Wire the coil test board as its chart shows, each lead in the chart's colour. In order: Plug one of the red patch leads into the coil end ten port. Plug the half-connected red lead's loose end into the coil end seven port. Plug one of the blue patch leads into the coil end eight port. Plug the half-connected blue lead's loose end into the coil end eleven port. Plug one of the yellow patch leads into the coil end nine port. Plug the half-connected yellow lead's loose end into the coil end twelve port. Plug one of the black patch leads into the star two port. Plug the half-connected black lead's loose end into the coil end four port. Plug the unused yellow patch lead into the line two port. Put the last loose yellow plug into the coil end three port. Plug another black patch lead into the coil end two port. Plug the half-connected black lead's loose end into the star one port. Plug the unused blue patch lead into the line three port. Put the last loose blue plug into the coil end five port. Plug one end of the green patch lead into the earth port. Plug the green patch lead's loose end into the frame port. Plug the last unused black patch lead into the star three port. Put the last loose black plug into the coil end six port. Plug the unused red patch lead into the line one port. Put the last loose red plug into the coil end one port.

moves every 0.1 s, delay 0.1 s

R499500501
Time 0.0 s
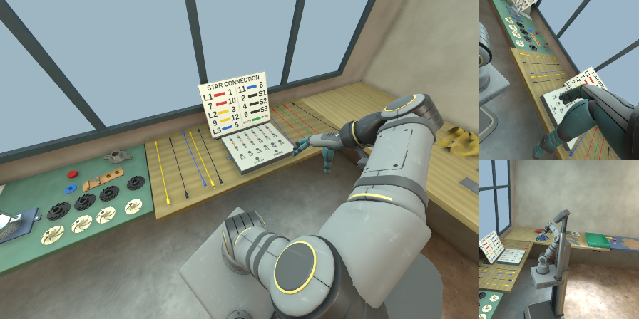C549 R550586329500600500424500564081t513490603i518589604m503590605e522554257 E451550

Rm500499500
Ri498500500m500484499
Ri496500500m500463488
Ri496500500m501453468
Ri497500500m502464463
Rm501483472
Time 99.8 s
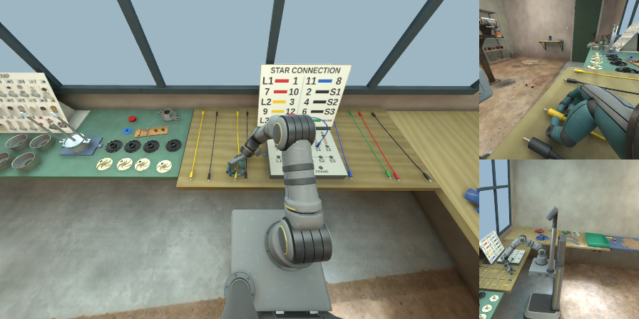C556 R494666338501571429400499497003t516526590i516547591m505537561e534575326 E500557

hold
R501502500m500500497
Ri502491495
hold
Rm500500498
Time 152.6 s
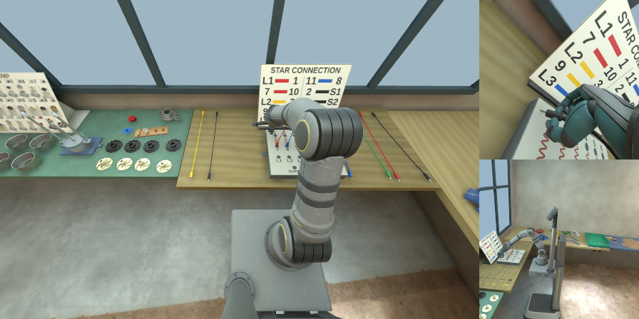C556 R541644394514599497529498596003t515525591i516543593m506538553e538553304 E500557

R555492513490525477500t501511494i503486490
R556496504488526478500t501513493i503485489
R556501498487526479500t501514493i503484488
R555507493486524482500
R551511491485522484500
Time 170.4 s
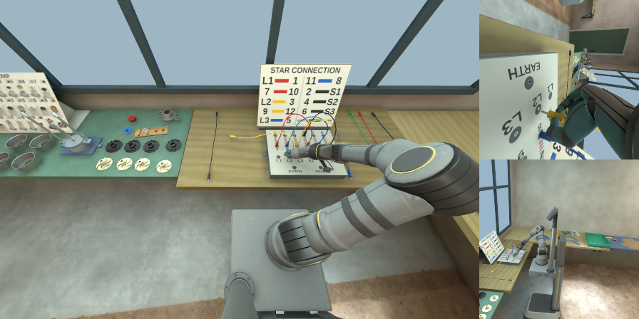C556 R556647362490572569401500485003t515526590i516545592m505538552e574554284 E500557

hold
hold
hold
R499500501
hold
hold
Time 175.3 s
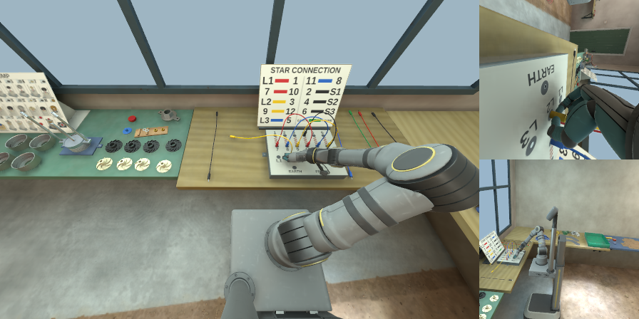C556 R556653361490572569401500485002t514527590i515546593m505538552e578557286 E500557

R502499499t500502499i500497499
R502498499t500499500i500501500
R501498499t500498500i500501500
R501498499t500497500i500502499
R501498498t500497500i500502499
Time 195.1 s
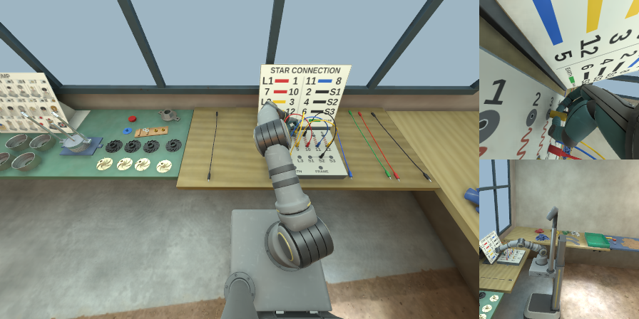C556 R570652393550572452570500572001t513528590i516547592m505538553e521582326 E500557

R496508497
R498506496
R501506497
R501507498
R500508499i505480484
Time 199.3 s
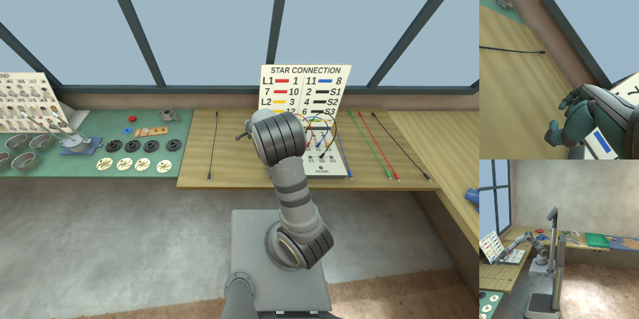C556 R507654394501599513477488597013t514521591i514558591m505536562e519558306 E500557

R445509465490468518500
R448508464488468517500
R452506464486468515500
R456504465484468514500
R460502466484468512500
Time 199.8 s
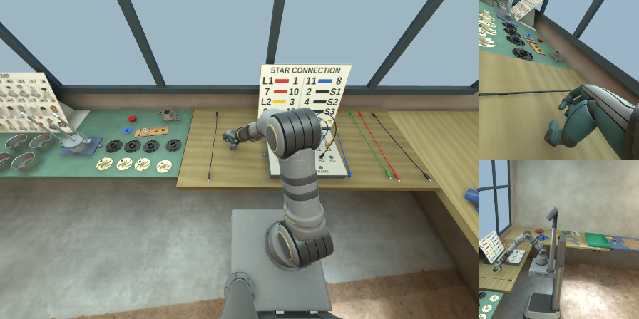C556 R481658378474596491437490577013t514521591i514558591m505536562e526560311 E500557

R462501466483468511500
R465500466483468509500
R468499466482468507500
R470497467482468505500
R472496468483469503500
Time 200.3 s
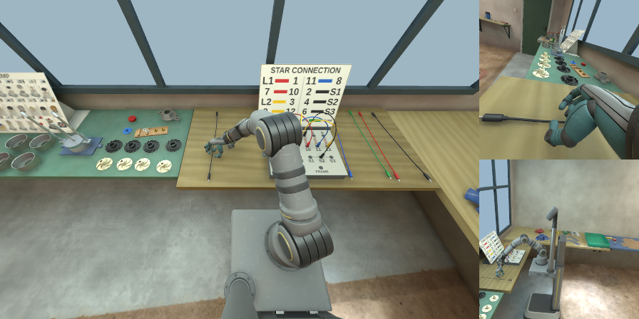C556 R465658361474585454409494541013t514521591i514558591m505536562e521569318 E500557

R476496471484473500500
R480497475487477498500
R486497482490484498500
R492498488494489499500
R497498494497495499500
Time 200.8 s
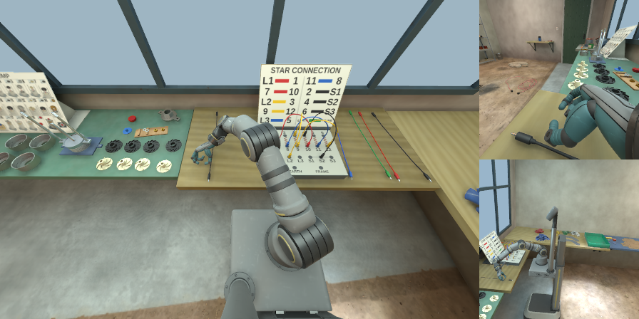C556 R455656348497571430400499504013t514521591i514558591m505536562e513583323 E500557

hold
hold
hold
R505501498t500498500i500502500
R510502496
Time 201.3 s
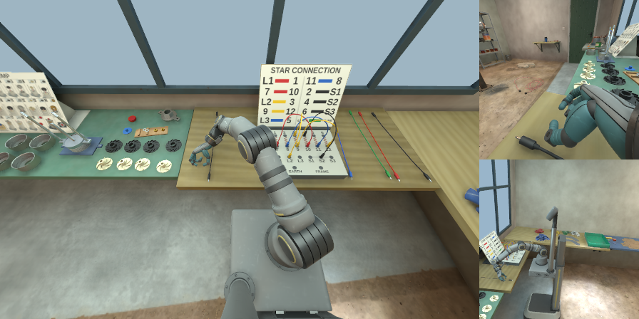C556 R455656346501570428400501499013t514521591i514558591m505536562e511584323 E500557

R519504492500499501500
R525506489
R525509487
R521511487
R513511490
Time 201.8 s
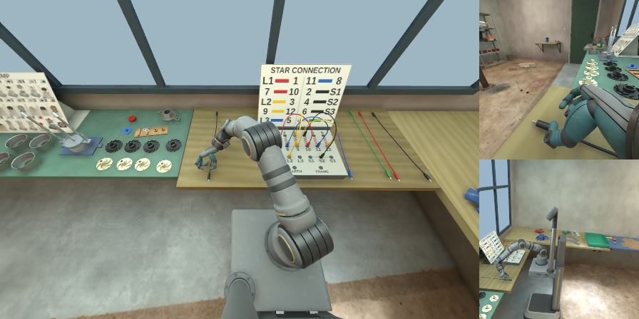C556 R463659342501570428400500499016t514519591i514559591m505536562e514580322 E500557

R507509494
R503505497
hold
hold
hold
R497505493500499500500t500505500i500495500
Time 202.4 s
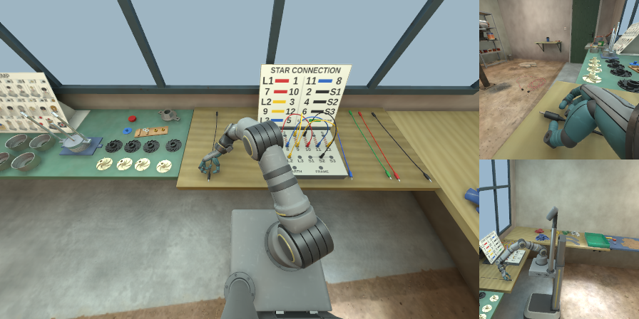C556 R465662340501570428400500499016t514519591i514559591m505536562e515580322 E500557

R493510488500498500500
R493512488i500495500
R496510494i501495500
Ri501495500
R501503500t499496500i500495500
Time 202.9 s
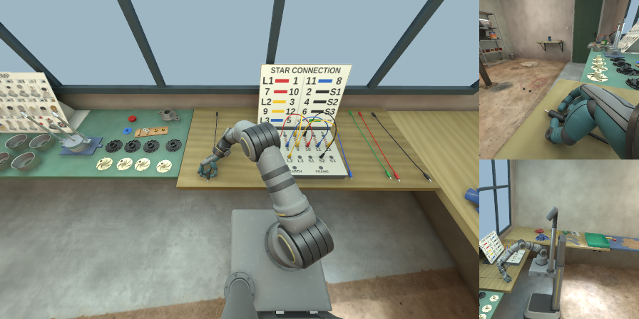C556 R463665337502570428400500497008t515524591i515553591m506536562e513581322 E500557

Ri500495500
Ri500495500
hold
Ri501496501
Ri501496501
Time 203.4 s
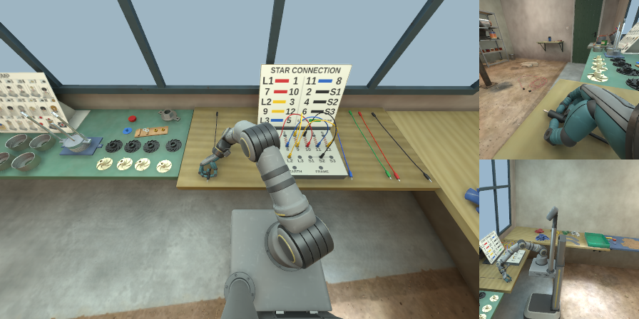C556 R463665337502570428400499497007t515522590i516547591m506536562e513581323 E500557

Ri500498500
Rt499503500i500498498m500500499
Rt500507498i501495495m500500497
R502498500t500510497i502492495
R501494499m500500497
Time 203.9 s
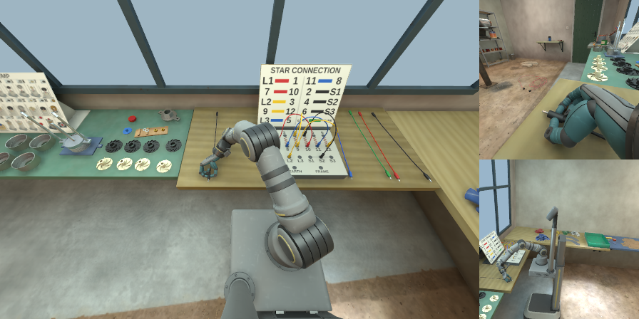C556 R463666337502570428400500497004t516524590i516544591m506537561e513581322 E500557

R501491499t499509496i502490495m500500497
R501489500t500505498i502492496
Rm500500497
hold
R501498500t500503498i501493496m500500497
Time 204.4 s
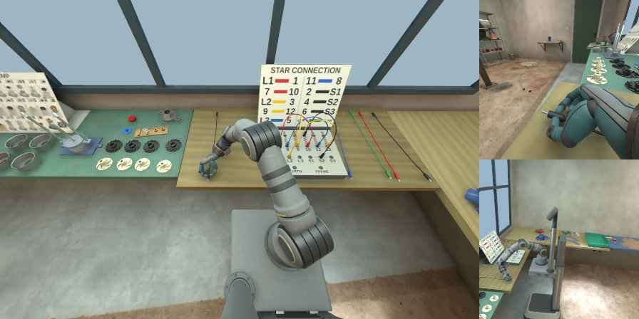C556 R463663336502570428400500497002t515526590i516545592m506537557e513579321 E500557

Rt500502499i501494497
Rm500500498
Rt500503498i501494496m500501498
R499495499499502501500i501493496
R497488499498506502500
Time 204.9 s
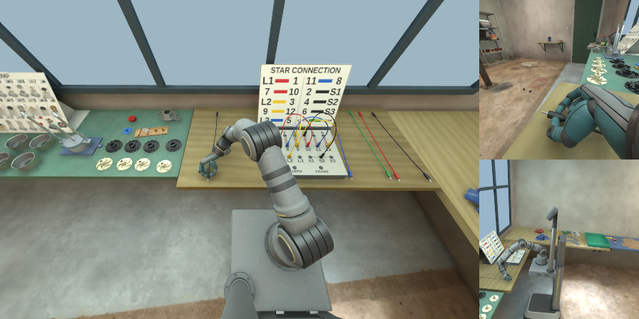C556 R463662336502570428400500497003t515526591i516545592m506537553e513579321 E500557

R494476497496513504500
R491464496495519506500
R488452495494524509500
R486443494494528510500
R485436495495529512500
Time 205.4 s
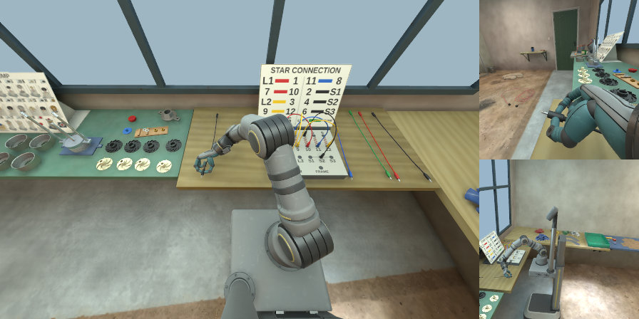C556 R458649335479564426403492521003t515526590i516545592m506538553e518569317 E500557

R486433496496529512500
R487431498498527512500
R489430499499526511500t500504497i501492495
R492429501501525511500t501506497i502491494
R495429504503525510500t501507496i502490493
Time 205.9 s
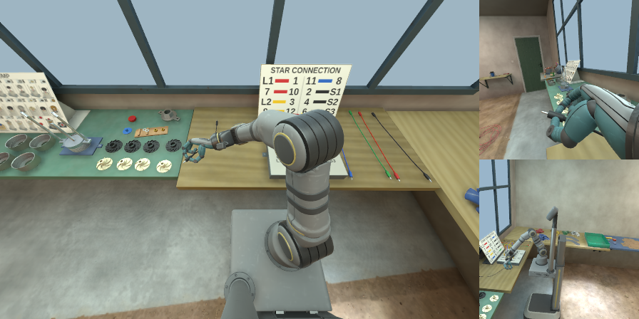C556 R451619334440554441423479560003t515526590i516545592m506538553e527551299 E500557

R500430508505526508500t501508496i503489493
R506431512507527506500t501510495i503488492
R514435516508530504500t501511494i503487490
R521441520508532501500t501507496i502490493
R529452524508534497500t500503498i501493496
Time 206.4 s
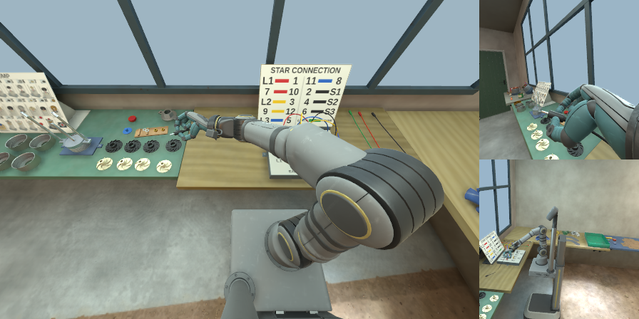C556 R452589340417551476455466583003t515526590i516545592m506538553e537543273 E500557

R537464528507535494500t500504497i501492495
R544479531505536490500t501506497i502491494
R550491533503536487500t501507496i503489493
R554504534500535485500t501509495i503488492
R556514534497534484500t501510495i503487491
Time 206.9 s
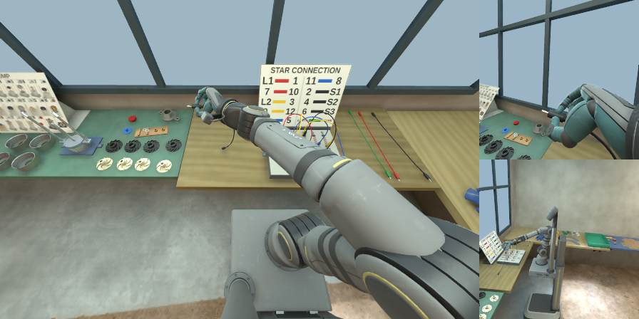C556 R469578354425561524498461592003t515526590i516545592m506538553e544544254 E500557

R557523533494532483500t501511494
R557529532491530482500
R556535530489528482500
R555538529487526482500
R554541528485524482500
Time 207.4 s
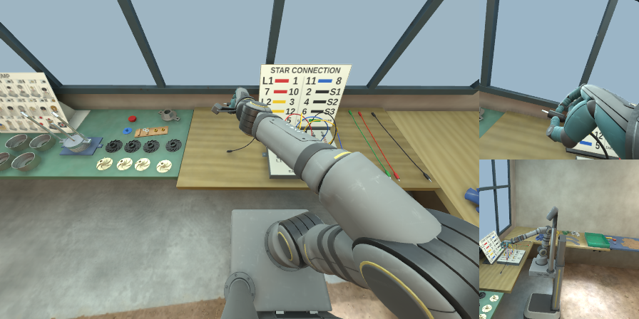C556 R494589368459580544531467589002t515526590i516545592m506538553e544544256 E500557

R553543527483523482500
R552544525482521482500
R551545524480520482500
R550546523479519482500
R549546522477518482500
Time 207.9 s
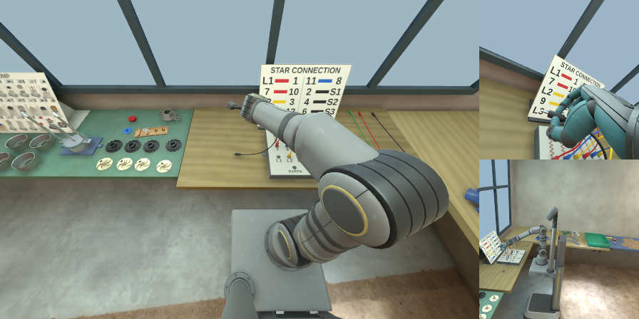C556 R518608379496596528552478583002t515526590i516545592m506538553e538542272 E500557

R548546521476517482500
R548546520475516482500
R546546519474514482500t501509495i503488492
R544544518474513482500t500505498i502492495
R540541516475512483500t500503498i501493496
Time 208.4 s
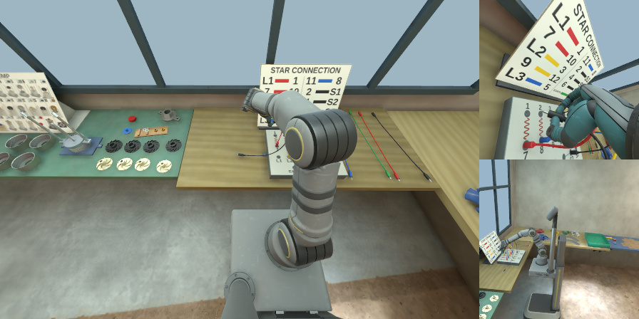C556 R539629387525596489567491574002t515526590i516545592m506538553e532550299 E500557

R536537514477511485500
R530531511480509487500
R526526509482507489500
R520521507485505492500
R516517505488504493500
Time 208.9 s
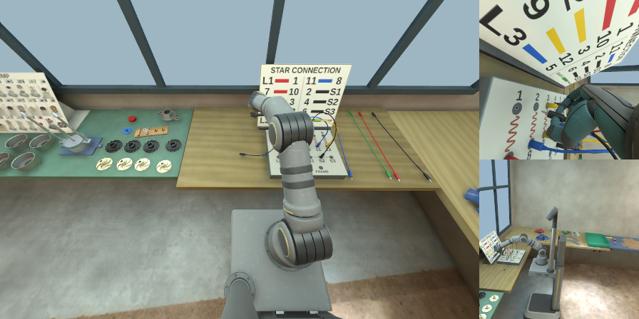C556 R554643391540580455576498565003t515526590i516545592m506538553e530570322 E500557

R512512504492503495500
R508508502495502497500
hold
R502501501
hold
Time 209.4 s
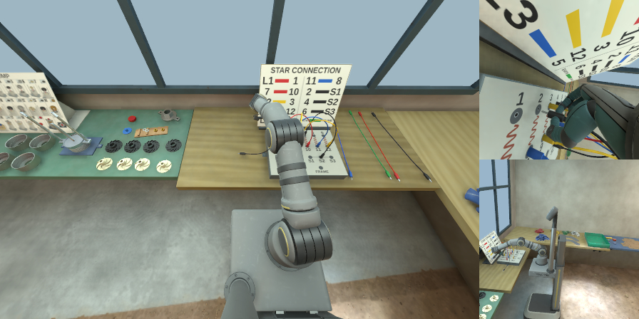C556 R558647392543572445579500562003t515526590i516545592m506538553e530581328 E500557

hold
hold
R501502500
R502505501
R502506501
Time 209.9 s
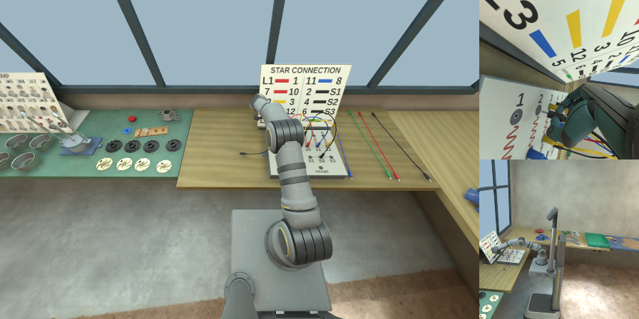C556 R558647392543572446578500562003t515526590i516545592m506538553e530581328 E500557

R501505501
R501503500
R500503500
R500503501
R500503501
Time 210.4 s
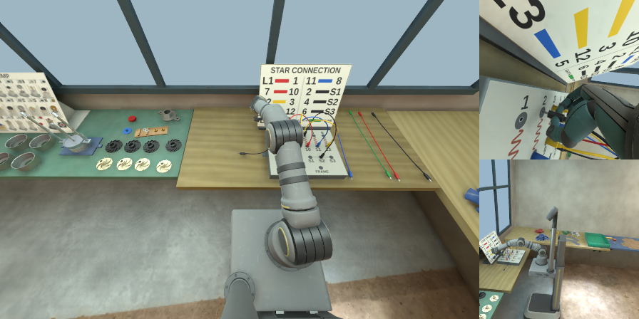C556 R558649393543572446578500562003t515526590i516545592m506538553e530583329 E500557

R500502501
hold
Rt500504498i502491495
Rt500506497i502490494
Rt501507496i503489492
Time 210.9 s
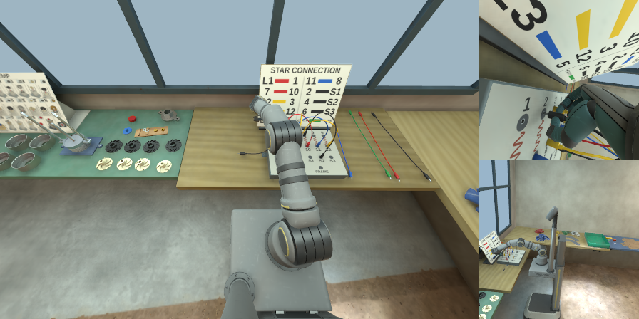C556 R558650393543572446578500562003t515526590i516545592m506538553e530584329 E500557

R500501500t501511494i503486490
R499504499t502516491i504482485
R498508499t502517491
R499511500t503519490i505479484
R500512501
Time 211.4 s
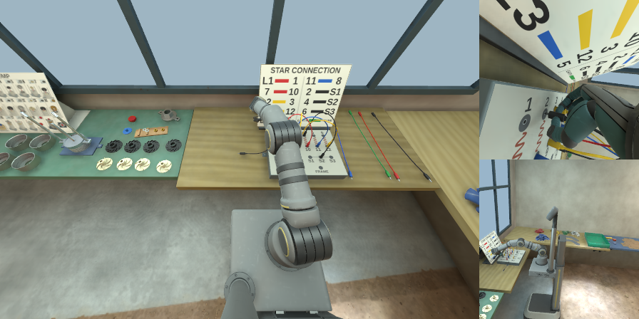C556 R558651393543572446579500562002t514526590i516545592m506538553e529584329 E500557

R499510501499500500500
R497510500
R497509498
R497509496
R500507496
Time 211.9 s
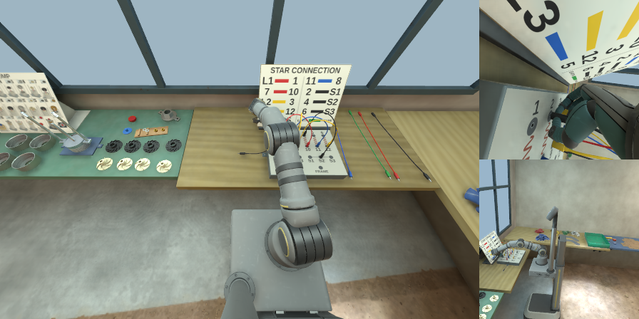C556 R557653394543572446579500562002t513527590i515546593m506538553e529586330 E500557

R501506496
R501506498
R500506499
hold
hold
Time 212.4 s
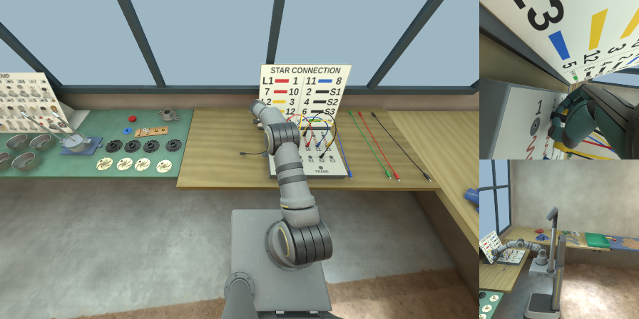C556 R558654393543572446579499562002t513527590i515546593m506538553e529586330 E500557

hold
R499503499
R500501499
R500499499
R500498499
Rt505518490i506479481
R499498499
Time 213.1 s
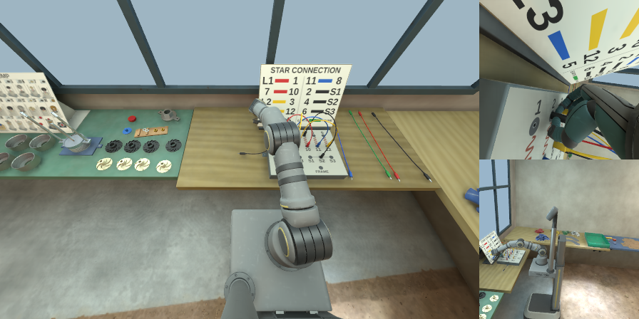C556 R558654393543572445579500562002t514527590i515545593m506538553e529586330 E500557

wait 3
Rt502511495i503487491
R499498500t500501499i500498499
Rt500499500i500501500
R499498500t500498500i500501500
R499497501t500497500i500501500
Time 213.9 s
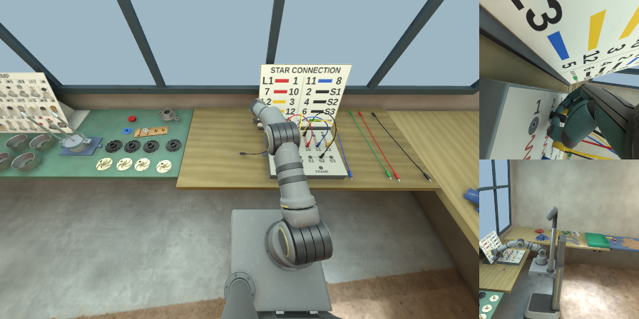C556 R557653393543572445579500562003t514526590i515547594m506538553e529586330 E500557

R499497501t500497500i500502499
R498496502t500493500i499510498m500499503
R498495503i499513497m500499506
R496492506t500497500i499509498m500498506
R494489509501500500500t500501500i500502499m500500505
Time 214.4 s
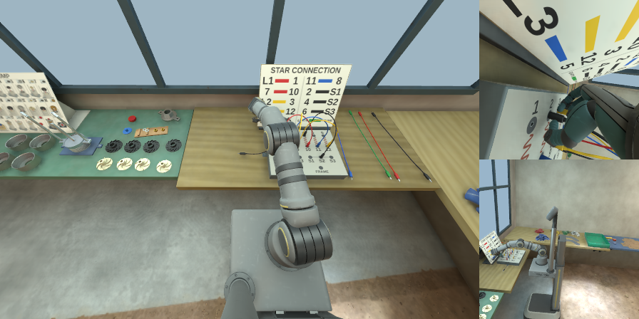C556 R557652394543572445579500562014t514519590i514556592m506537555e529586330 E500557

R491488511502498502500m500500504
R489489513504496505500t500502500
R488493513508493510500
R486497511511489514500
R484501507513486518500m500500501
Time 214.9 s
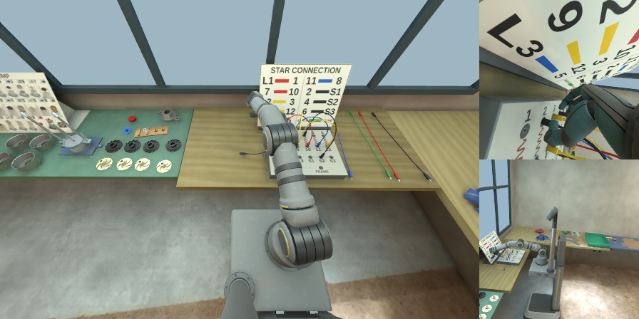C556 R552648399541576450576501565014t514521590i514558591m506536562e528586330 E500557

R481503502513484521500
R478503496513482523500
R476503490513481523500
R473502485512480523500
R470501482512479523500
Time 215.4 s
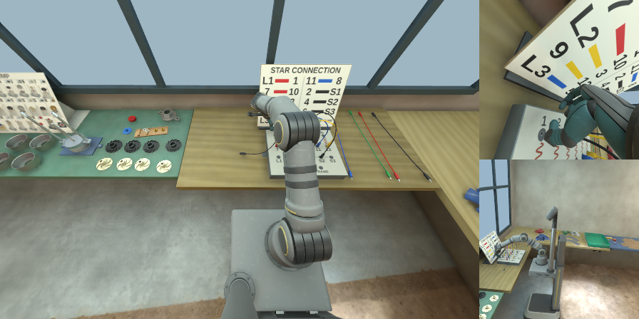C556 R543650400524594475556508582013t514521590i514558591m506536562e533567320 E500557

R467501480511480523500
R464502479511481524500
R461503477511483526500
R460503475511485527500
R460503473510487526500
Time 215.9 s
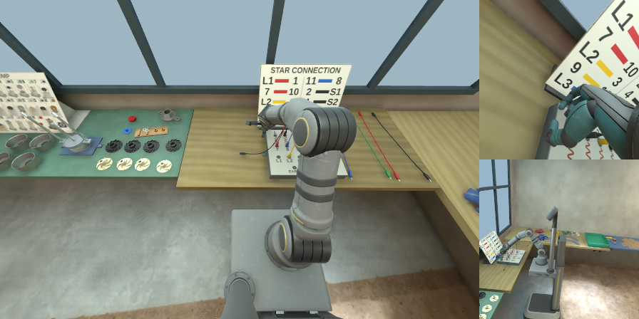C556 R528651392494600494527507596013t514521590i514558591m506536562e539555307 E500557

R462504472509490525500
R467505475507493521500
R474504479506495517500
R483503486504497512500
R490502492
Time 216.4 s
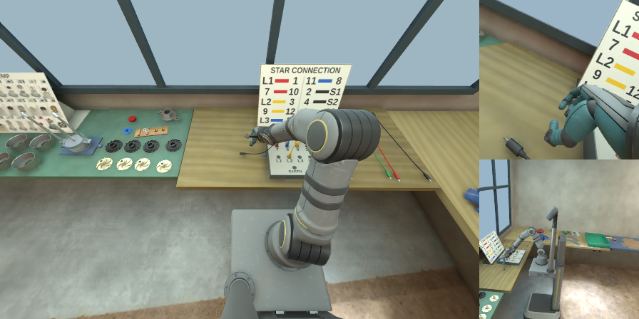C556 R511652381461592503511501599013t514521590i514558591m506536562e543551302 E500557

hold
R498501499500499501500
hold
R501500500500500501500
hold
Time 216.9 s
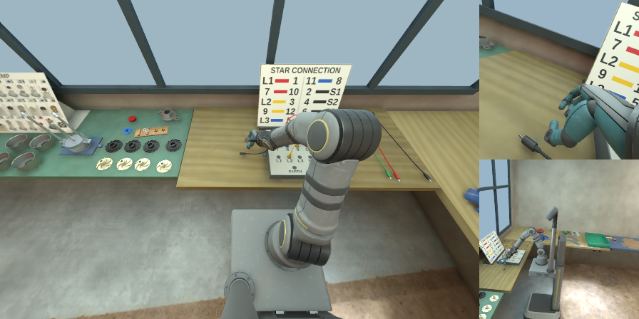C556 R508652379455589504509500600013t514521590i514558591m506536562e543552302 E500557

hold
R499502496500502501500t500498500i500502500
R497504490500504501500
R495508481500507502500
R494511475500509503500
